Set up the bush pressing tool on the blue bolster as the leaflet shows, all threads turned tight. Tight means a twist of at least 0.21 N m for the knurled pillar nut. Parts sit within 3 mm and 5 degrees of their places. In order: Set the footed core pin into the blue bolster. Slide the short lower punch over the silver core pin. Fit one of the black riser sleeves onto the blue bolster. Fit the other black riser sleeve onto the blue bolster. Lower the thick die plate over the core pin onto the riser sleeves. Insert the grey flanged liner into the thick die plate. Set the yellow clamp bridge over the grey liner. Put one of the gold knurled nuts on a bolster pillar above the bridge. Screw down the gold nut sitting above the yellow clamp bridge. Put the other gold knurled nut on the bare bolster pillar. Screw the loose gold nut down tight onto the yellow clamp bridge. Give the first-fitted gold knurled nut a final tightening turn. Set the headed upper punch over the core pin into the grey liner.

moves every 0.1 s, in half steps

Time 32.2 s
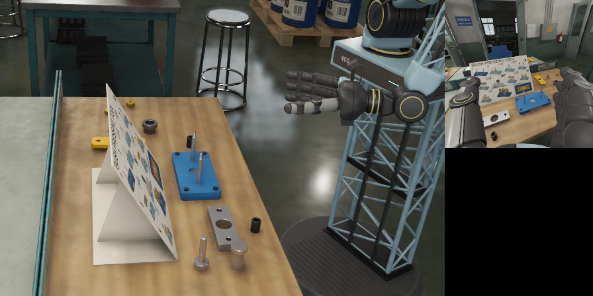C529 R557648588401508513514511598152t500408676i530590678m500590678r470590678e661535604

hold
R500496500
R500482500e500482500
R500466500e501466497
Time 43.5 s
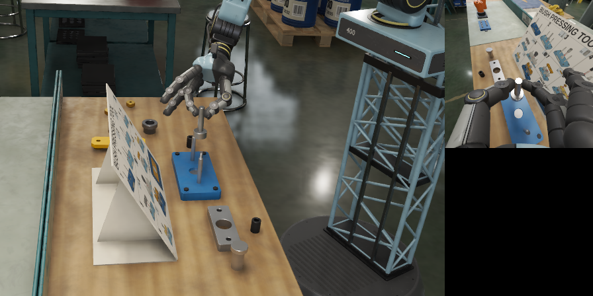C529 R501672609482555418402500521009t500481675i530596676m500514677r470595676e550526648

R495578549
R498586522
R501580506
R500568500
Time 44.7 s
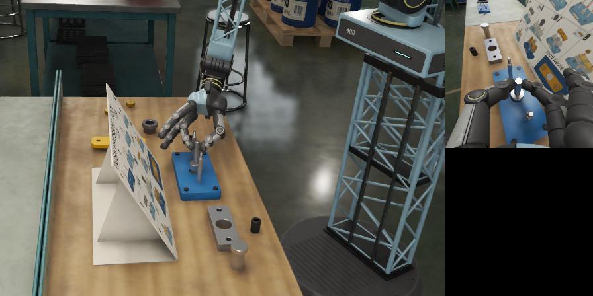C529 R500702615484554418402500519009t500481675i530596676m500514677r470595676e533553649

hold
hold
hold
R502504499501500502500
R503510498502500503500
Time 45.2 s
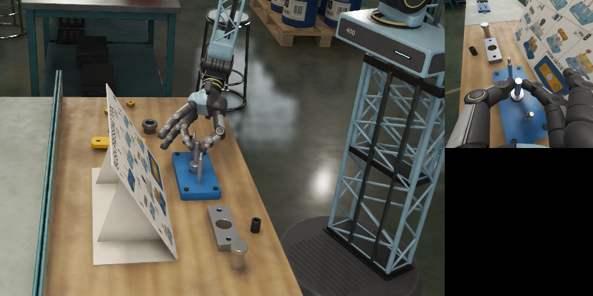C529 R501702615484555418402499519009t500481675i530596676m500514677r470595676e533553648

R503514498
R502514499
R500512500
R500508500
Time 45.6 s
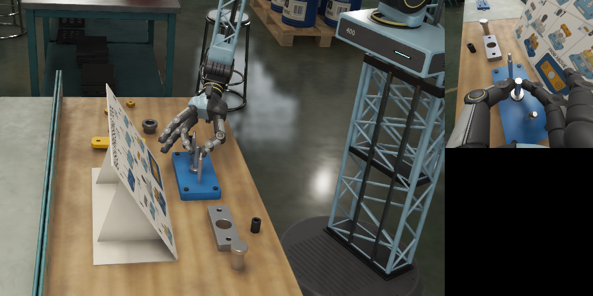C529 R501705615484555418402499519009t500481675i530596676m500514677r470595676e532556648

R500504500
hold
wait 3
R500500500t500512495m500481492
Rt500499500m500499500
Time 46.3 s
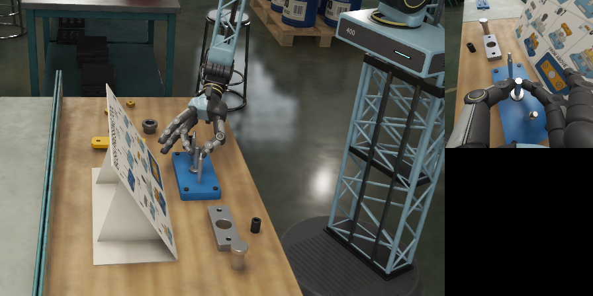C529 R501706615484555418402499519009t500481675i530596676m500514678r470595676e532557648

Rm500501500
hold
Rt500500499
R500498500t500499500m500500499
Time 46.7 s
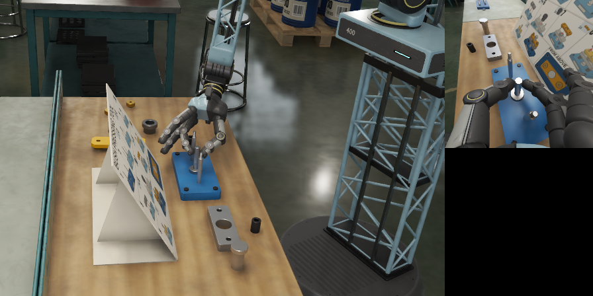C529 R501706615483555418402499519013t500479675i530596676m500516678r470595676e532557648

R500484500t500495500i500502499m500504500r500502499
R501462502500502500500t500490501i500515492m500511500r500515492
R497436506500512500500t500487500i500517490m500514500r500522487e526440502
R489422513500522500500t500488500i500516490m500513500r500522486e536422503
